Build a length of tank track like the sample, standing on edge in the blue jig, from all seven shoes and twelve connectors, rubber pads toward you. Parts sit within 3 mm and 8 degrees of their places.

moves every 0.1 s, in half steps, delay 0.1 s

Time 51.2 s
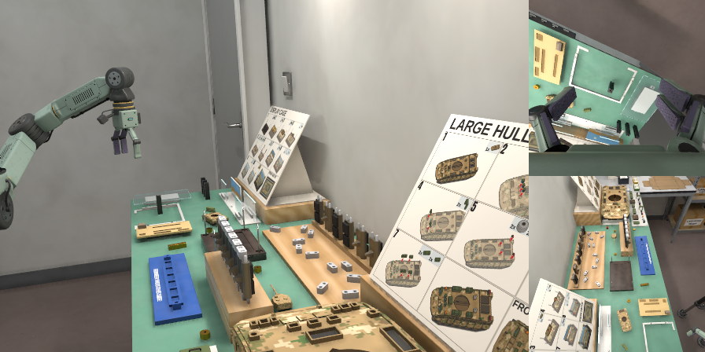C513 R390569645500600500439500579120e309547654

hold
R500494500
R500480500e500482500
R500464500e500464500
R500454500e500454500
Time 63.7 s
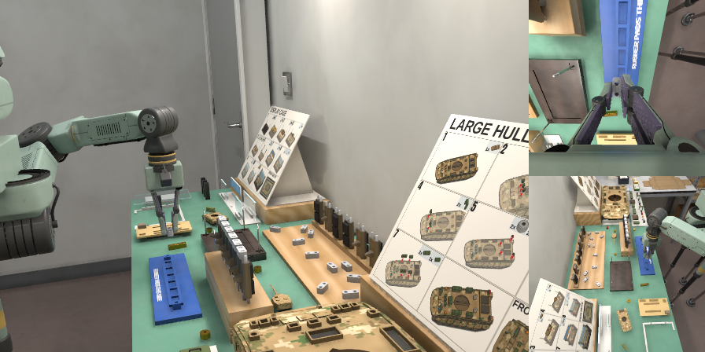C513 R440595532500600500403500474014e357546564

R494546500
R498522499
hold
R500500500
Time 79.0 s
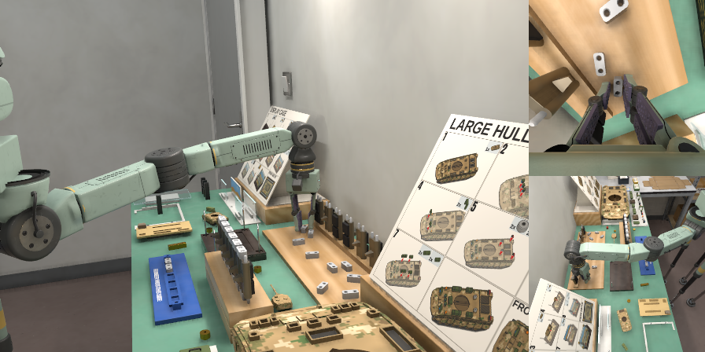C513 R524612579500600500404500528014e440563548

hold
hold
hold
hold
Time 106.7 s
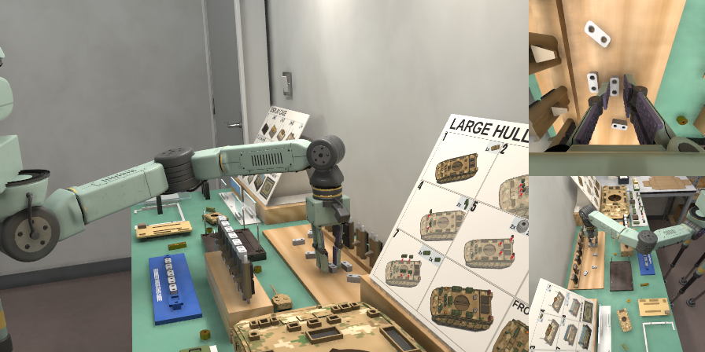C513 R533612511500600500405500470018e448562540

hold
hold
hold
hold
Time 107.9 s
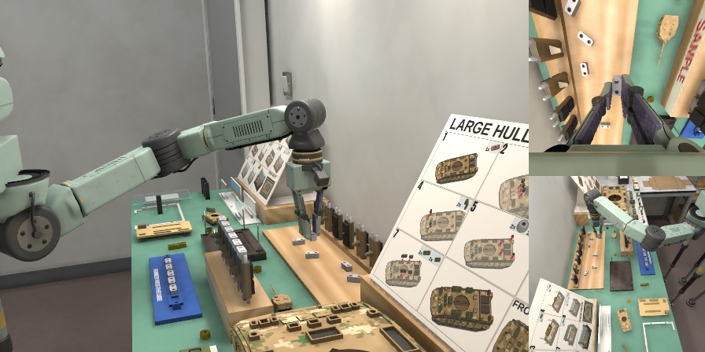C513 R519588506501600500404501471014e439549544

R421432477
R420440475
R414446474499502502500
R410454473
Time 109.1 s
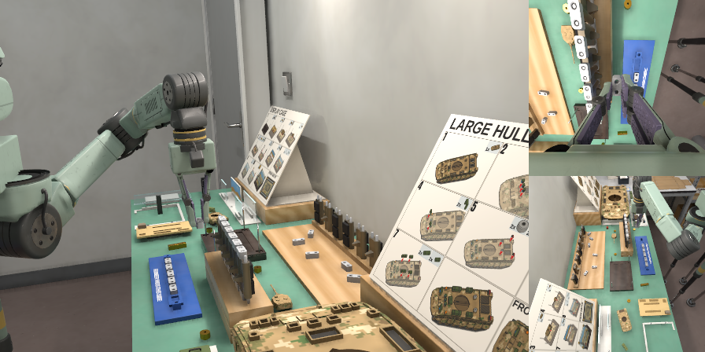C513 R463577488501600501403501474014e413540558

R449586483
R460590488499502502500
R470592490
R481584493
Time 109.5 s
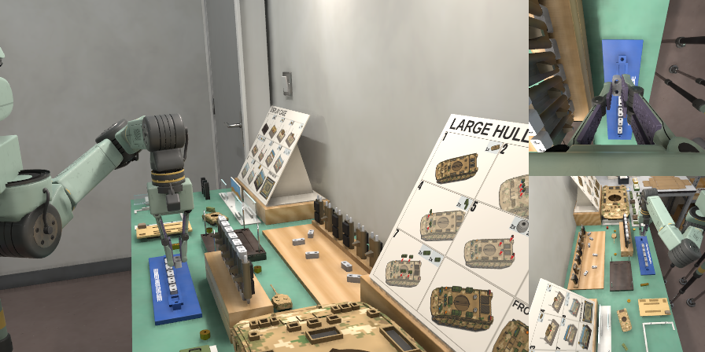C513 R452596485500600501403500475014e409547562

R490564497
R496544499
R498522499
hold
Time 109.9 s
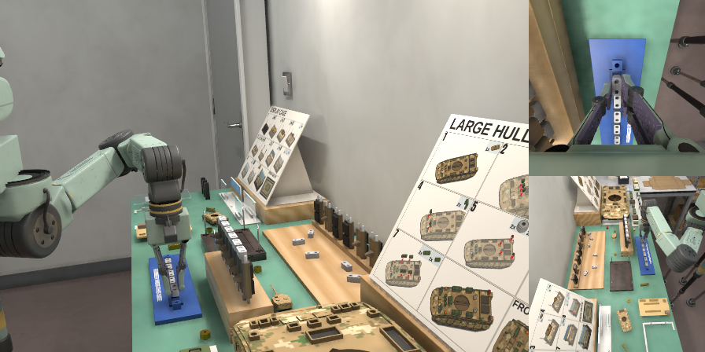C513 R451609484500600500403500475013e409553564

hold
hold
hold
R500508500
R499516502
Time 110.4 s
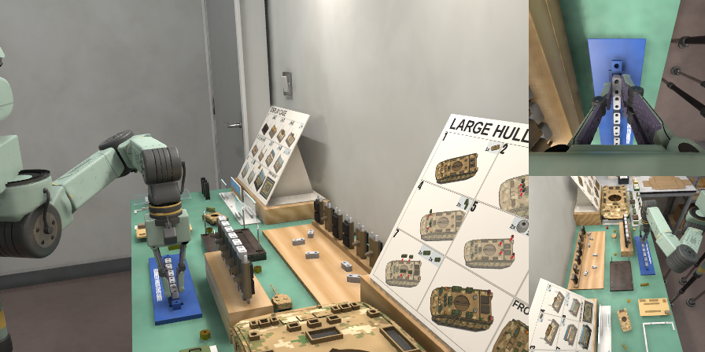C513 R450610484500600500403500475014e409554564

R499518502
R500516500
R500514500
hold
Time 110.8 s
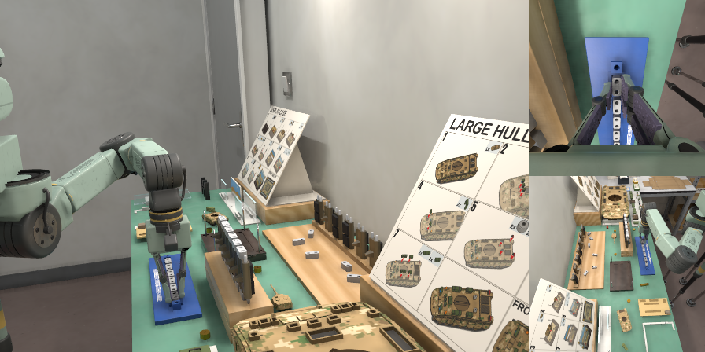C513 R450613484500600500403500475014e409555565

hold
R500502500500500500510
R500502500500500500508
hold
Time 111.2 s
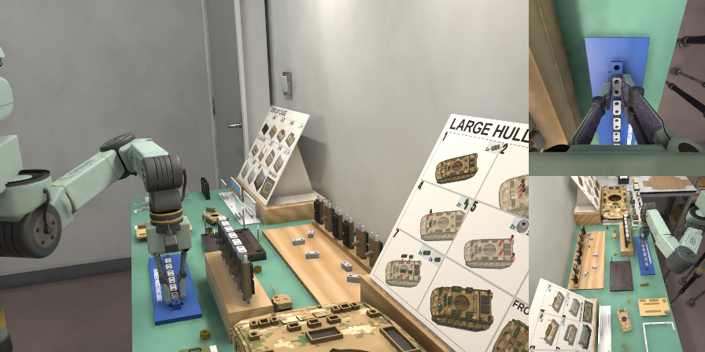C513 R451613484500600500403500475020e409555565

hold
R498494499
R498478499
R500454500
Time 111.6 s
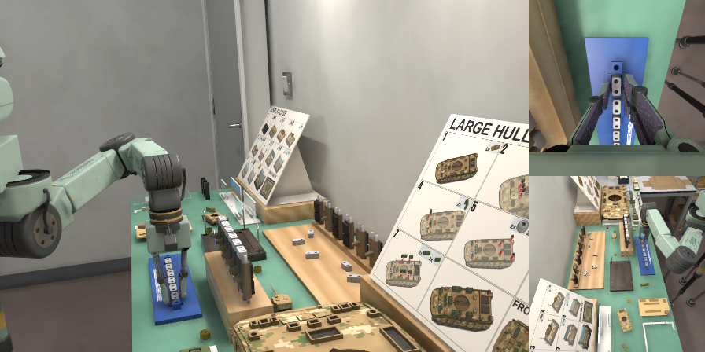C513 R450611484500600500403500475022e409554565

R500434500
R502422501
R504418501
R512416503
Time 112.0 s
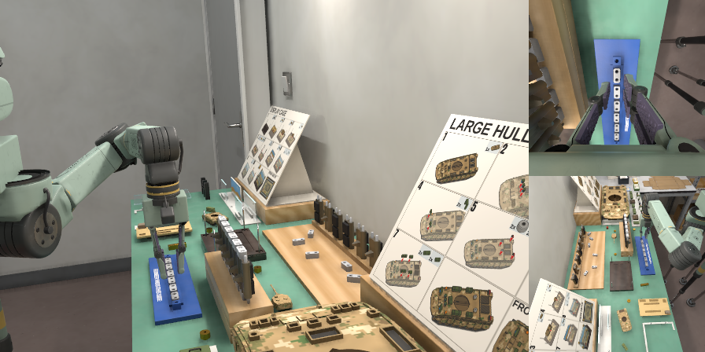C513 R451595484500600500403500475022e408547563

R523414506
R535416509
R545424510
R545434510
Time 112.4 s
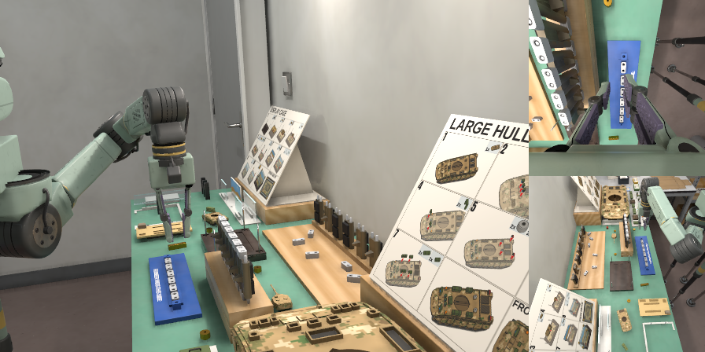C513 R458576486500600500403500475022e410540559

R533456509
R521474506
R510490503
hold
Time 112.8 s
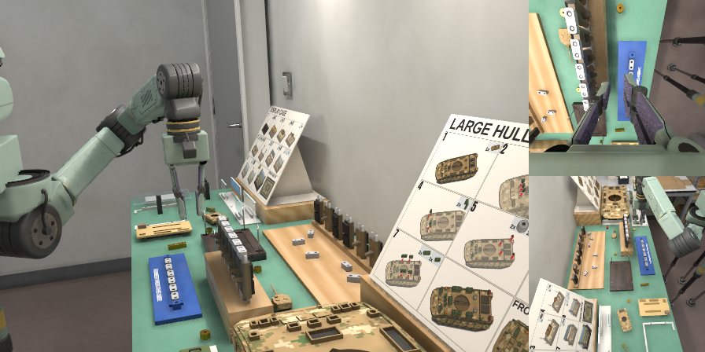C513 R463570488500600500403500475022e413537557

hold
hold
B506495500
B515486500
B522479501
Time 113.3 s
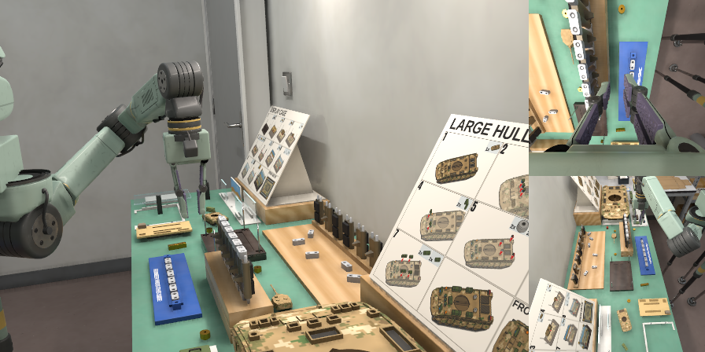C513 R464569487500600500403500475022e413537557

B522480501
B514487500
hold
hold
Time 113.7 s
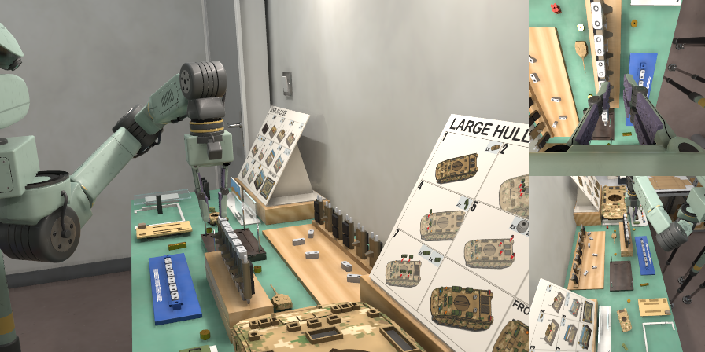C513 R474570482500600500403500475022e424537551

hold
hold
hold
hold
R518502501500500500514
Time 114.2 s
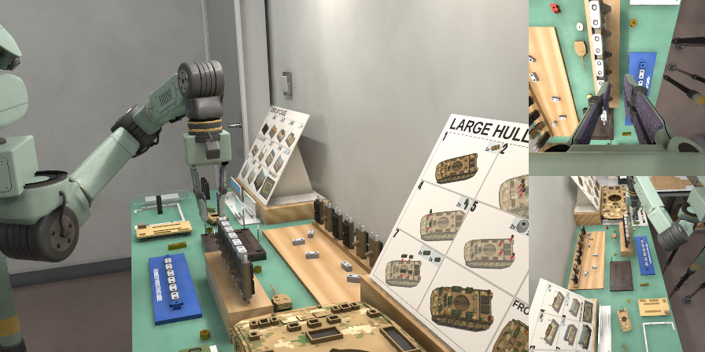C513 R473570482500600500403500475022e423537551

R541506502
R567508503
R590510505
R604512504
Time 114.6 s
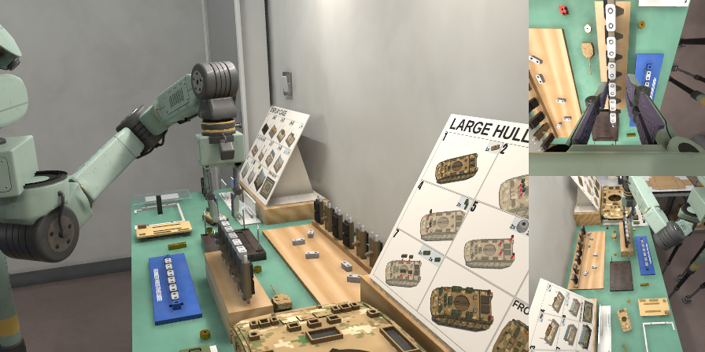C513 R482571483500600500403500475032e428538549

R610514506
R608514505
R608514505
R608514505
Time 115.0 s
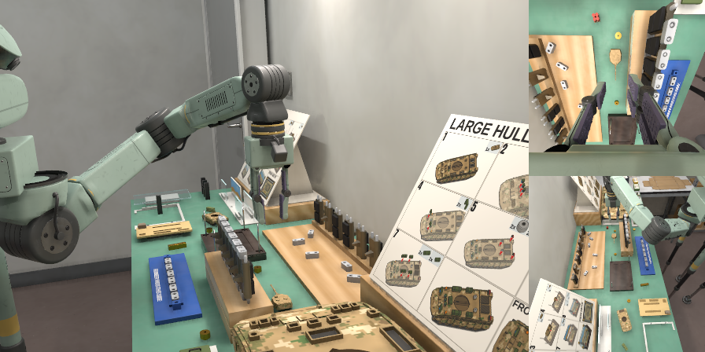C513 R505574484499600500403499475036e442539542

R608516505
R606516505
R606514505
R610516506
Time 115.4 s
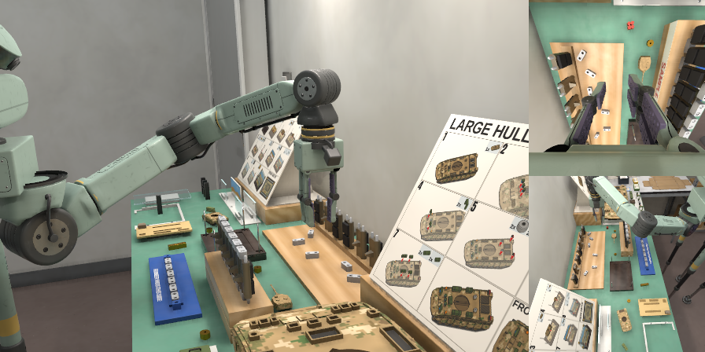C513 R532577485499600500403499475036e459543526

R608518505
R598522505
R586524504501502496500
R561530504
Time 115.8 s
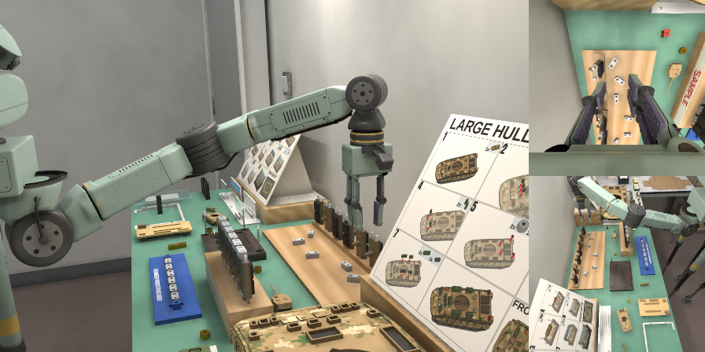C513 R551581487498600500403498475036e469546511

R533538500
R512528501
hold
hold
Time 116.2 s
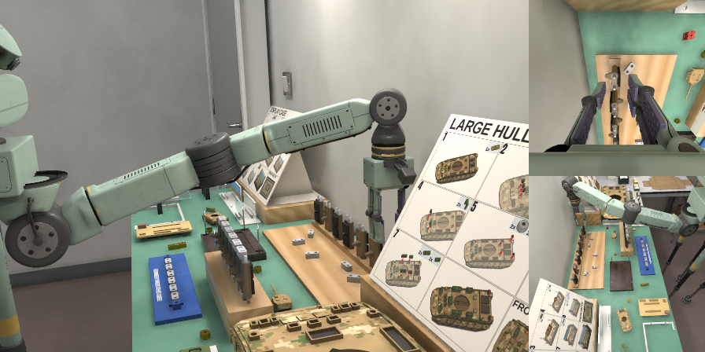C513 R560588487500600500403500475036e474550501

hold
hold
R502512501
R502526501
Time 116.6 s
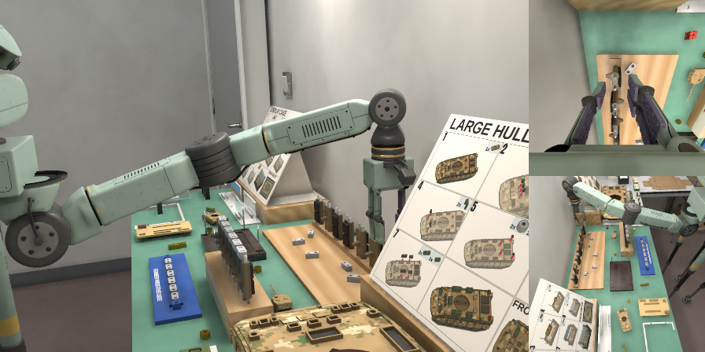C513 R560588487500600500403500476036e474550502

R502536501
R500538500
R499536502
R500532500
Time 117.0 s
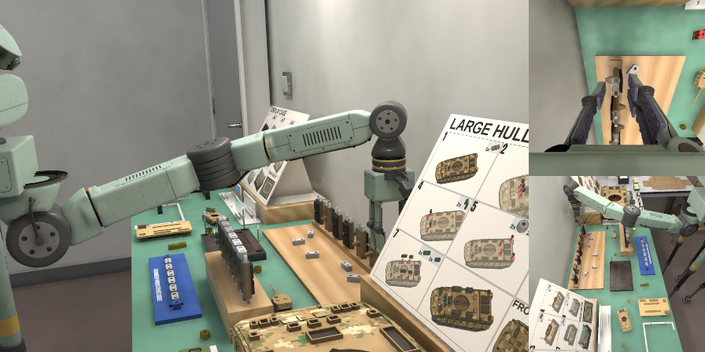C513 R560596487500600500403500476036e473554506

R500516500
hold
hold
R500500500500500500464
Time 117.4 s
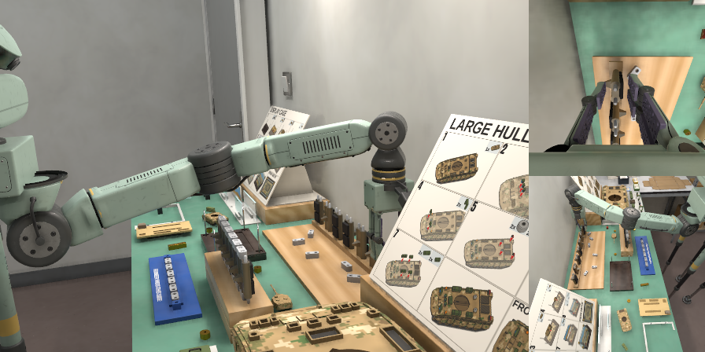C513 R560599487500600500403500475036e473555507

hold
hold
hold
hold
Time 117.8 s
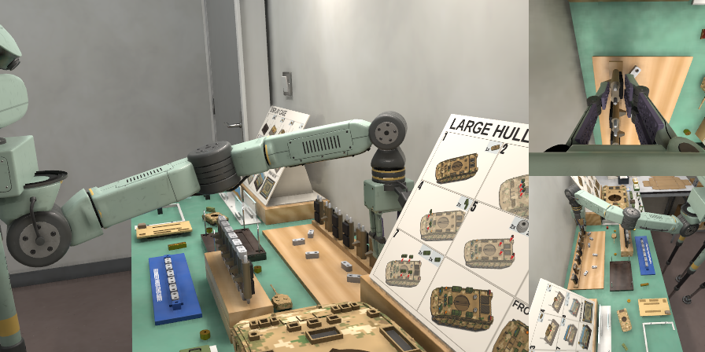C513 R560599487500600500403500475019e473555507

hold
hold
hold
hold
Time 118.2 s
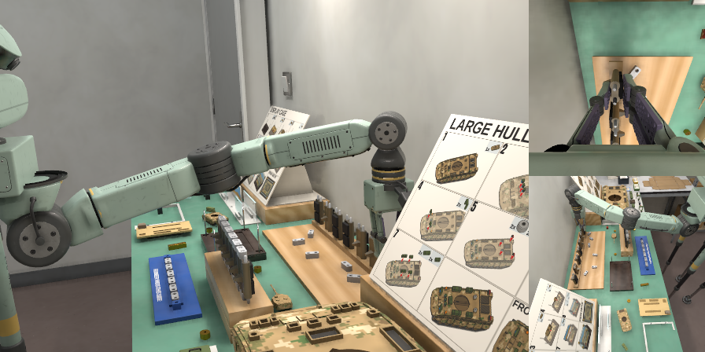C513 R560599487500600500403500475018e473555507

hold
R500484500
R500466500
R500444500
R500430500
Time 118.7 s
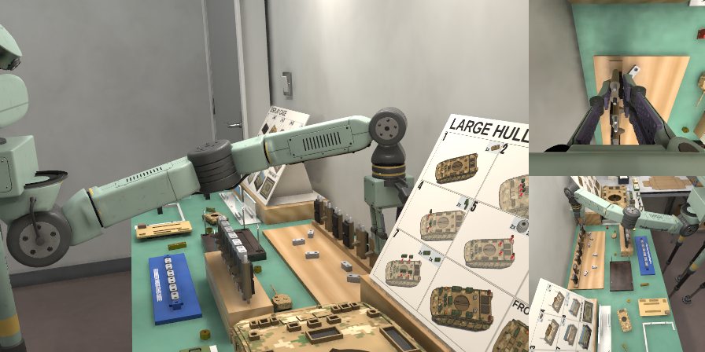C513 R560596487500600500403500475018e473553505

R494414500
R484404504
R463408515
R442420524
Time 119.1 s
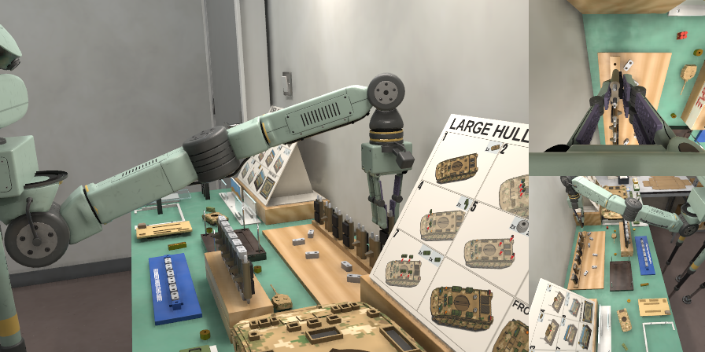C513 R558575488500600500403500476018e471542500

R425438534
R412452537
R405466539
R403474541
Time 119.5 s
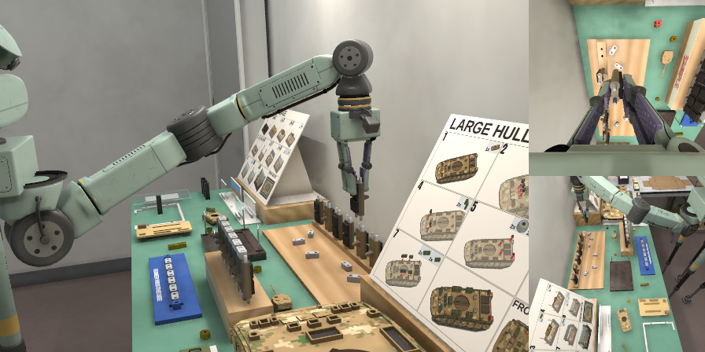C513 R543563494501600501403501476018e462536516

R398482542
R396488543
R396494543
R400496542
